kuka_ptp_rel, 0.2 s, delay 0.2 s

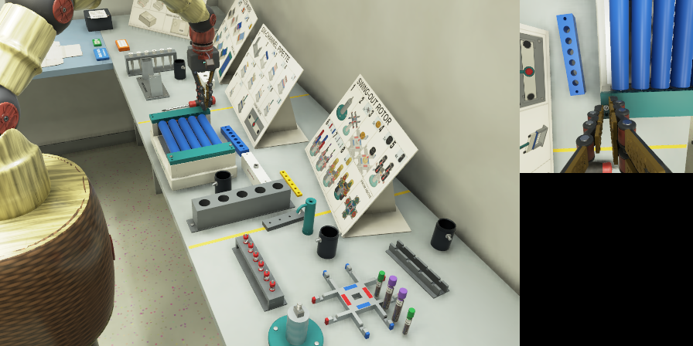R joints -45 55 20 52 0 53 -46, 579 549 124, 0 0 -100, -100 -2 0, 8. Torso joints 338. Base. Camera 205 -851 886, 31 75 -59, 93 -36 3

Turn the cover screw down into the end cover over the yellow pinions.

PTP_REL {A1 0.34, A2 -0.22, A3 0.18, A4 0.19, A5 0.36, A6 -0.39, A7 24.55}
GRIP(5.3)
